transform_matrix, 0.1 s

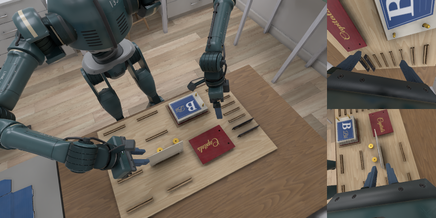R 564 -146 132, 15 55 -82, 98 -18 6, 26. L 552 217 80, 32 10 -94, -69 70 -16, 110. Base. Camera 750 -141 700, -45 23 -86, 58 81 -8
right matrix: 0.116 0.981 0.154 0.564 0.818 -0.182 0.546 -0.146 0.564 0.062 -0.824 0.132; gripper: 0.026
left matrix: -0.646 -0.694 0.318 0.552 -0.704 0.702 0.103 0.217 -0.295 -0.157 -0.943 0.080; gripper: 0.110
base: 0.000 0.000 0.000

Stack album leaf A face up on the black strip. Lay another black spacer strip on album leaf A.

right matrix: 0.116 0.981 0.154 0.564 0.818 -0.182 0.545 -0.145 0.563 0.062 -0.824 0.132
left matrix: -0.766 -0.424 0.482 0.594 -0.447 0.891 0.074 0.239 -0.461 -0.159 -0.873 0.079
